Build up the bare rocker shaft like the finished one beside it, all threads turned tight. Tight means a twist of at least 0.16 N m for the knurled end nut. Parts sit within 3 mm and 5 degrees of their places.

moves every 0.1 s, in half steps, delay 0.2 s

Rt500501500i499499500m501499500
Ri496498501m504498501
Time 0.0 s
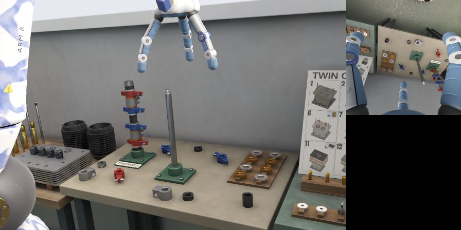C516 R502527429500600500430500571142t500418647i571541647m429541647e453474365

Rt500520506i483490505m517490505
Rt500525507i483490505m517490505
Rt500525506i483490504m517490504
Rt500529502i486492502m514492502
Rt500532497i489494500m511494500
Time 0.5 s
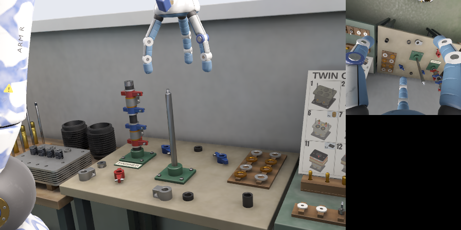C516 R502527429500600500430500571107t500441653i554531651m446531651e453474365

Rt500532495i491495500m509495500
Rt500531491i493496499m507496499
Rt500529487i494496499m506496499
Rt500527484i495497498m505497498
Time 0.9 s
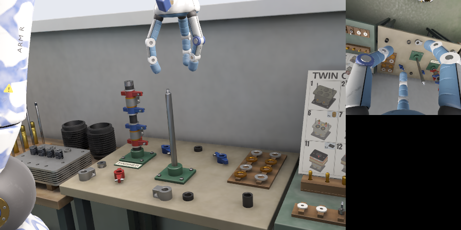C516 R502527429500600500430500571064t500479649i543525652m457525652e453474365

Rt500525481i495497498m505497498
Rt500522479i495498498m505498498
Rt500518482i495497498m505497498
Rt500515483i495497497m505497497 B501503500
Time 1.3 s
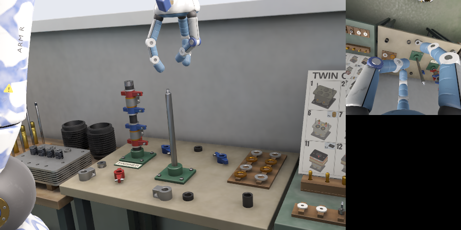C516 R502527429500600500430500571047t500511628i536521650m464521650e453474365

Rt500511483 B505511500
Rt500506489 B511523500
Rt500502494 B517534500
Rt500500497 B521543500
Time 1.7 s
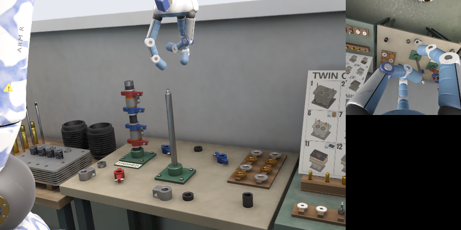C516 R501527434500600500430500571050t500528607i531518647m469518647e452474370

Rt500500497 B524551500
Rt500500496 B526556501
Rt500500496 B528559501
Rt500500496 B528559501
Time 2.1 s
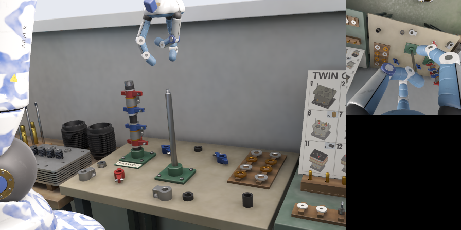C516 R493527456500600500430500571050t500528603i531518647m469518647e444474392

B527558500
B525553500
B522546500
Rt500500501 B518538500
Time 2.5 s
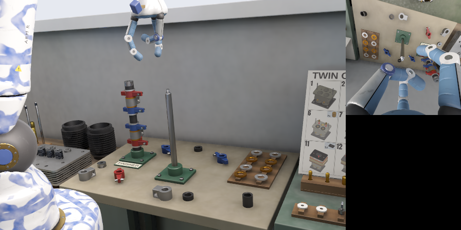C516 R483527481501600500430500571050t500528599i531518647m469518647e435474417

B513527500
Rt500500502 B508516500
hold
Rt500500502
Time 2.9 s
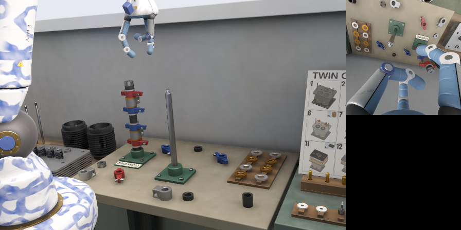C516 R479527494501600500430500571050t500528600i531518647m469518647e431474430

hold
hold
hold
R500506500
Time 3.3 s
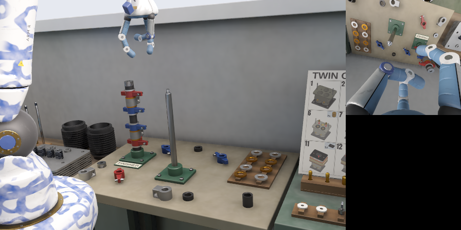C516 R479527494500600500430500571050t500528602i531518647m469518647e431474430

R500518500e500518500
R500532500e500536500
R500544500e500546500
R500554500e499544498
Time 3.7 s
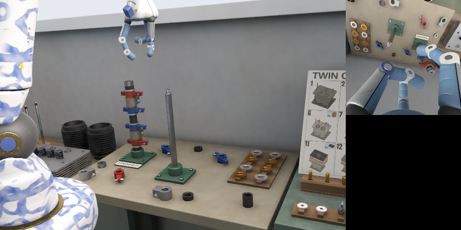C516 R479531494500600500430500571050t500528602i531518647m469518647e430478430

R500550500e500544500
R500544500e500542500
R500542500e500542500
R500542500e500542500
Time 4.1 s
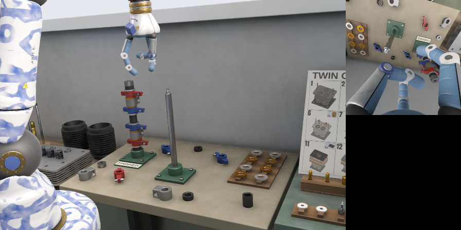C516 R479542494500600500430500571050t500528602i531518647m469518647e430487430

R500542500e500542500
R500540500e500542500
R502538499e500542500
R500534500e500542500
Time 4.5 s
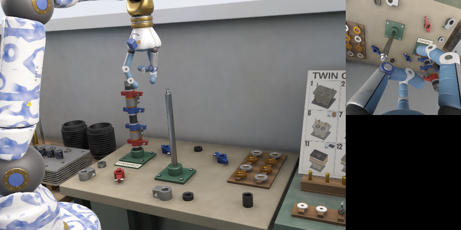C516 R479551494500600500430500571050t500528602i531518647m469518647e430496430

R500526500e500540500
hold
hold
hold
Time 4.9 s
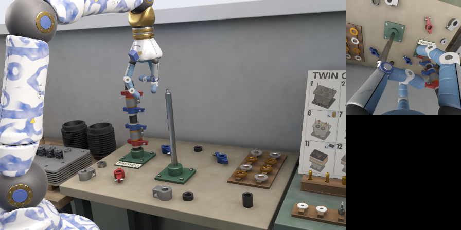C516 R479556494500600500430500571050t500528602i531518647m469518647e431504430

hold
hold
R521500512504502505500
R543500526509502509500
R564510540517504516500
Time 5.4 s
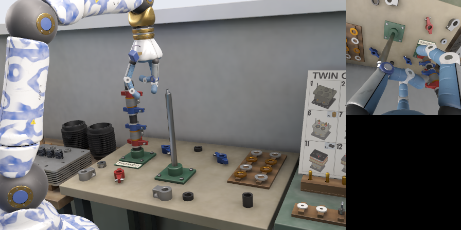C516 R479556494500600500430500571050t500528602i531518647m469518647e432504431

R569520547523506520500
R568536549526508523500
R561550548527510525500
R551564546529512524500t500500499
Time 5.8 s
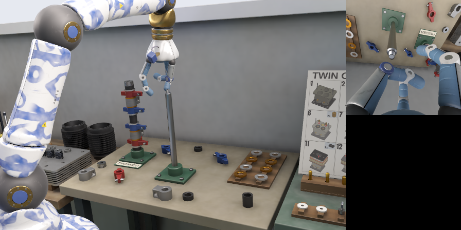C516 R492559503488598513433482572050t500528602i531518647m469518647e448511436

R544576545531512523500t500501500
R536586547530514521500
R531592547527514520500
R529592551527516518500
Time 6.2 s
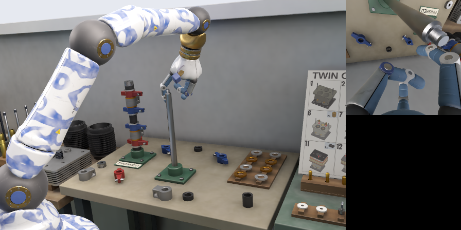C516 R502573514473590534444457571051t500528602i531518647m469518647e462519437

R528594553525516515500
R525592557521516512500
R523592558518516509500t500499500
R522584554513516505500
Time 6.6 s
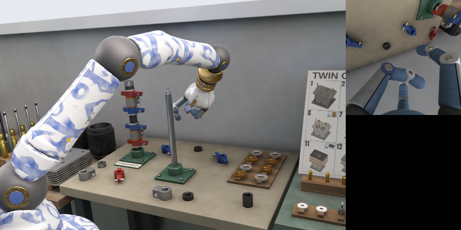C516 R508592525467579552458438567051t500529602i531518647m469518647e473530438

R519576549508516503500
R515558540505512502500
R509540529504508500500
R504520513
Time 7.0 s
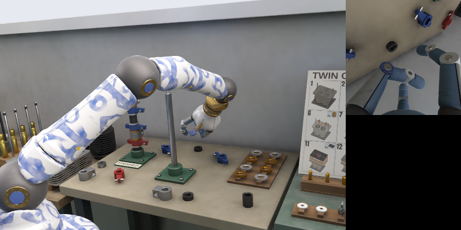C516 R513609537469573561468431565050t500528602i531518647m469518647e480540443

hold
Rt500500499
hold
R500504500t500501500
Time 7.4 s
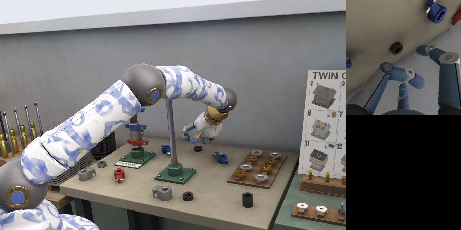C516 R514613539471572563470430565050t500528602i531518647m469518647e480542444

R504526503t500500501
R506546504
R504546503
R500532500
